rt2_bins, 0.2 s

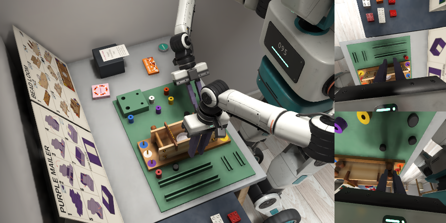R 365 -75 84, -9 67 -74, -100 -5 8, 19. L 472 129 157, 15 1 -99, 99 8 15, 22. Base. Camera 758 681 1114, -20 -60 -78, -95 32 0

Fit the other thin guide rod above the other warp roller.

0 128 132 128 128 128 128 240 128 128 128 128 128 128 211 128 128 128
